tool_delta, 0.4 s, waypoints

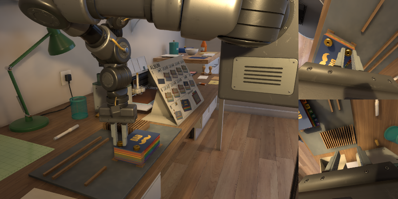R -153 221 974, 0 100 0, -90 0 43, 50. L -102 346 690, 0 100 0, -99 0 16, 20. Base. Camera 422, -1 29 96, 100 2 0

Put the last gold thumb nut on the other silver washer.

R500500500 L499499501500500602492 B500500500
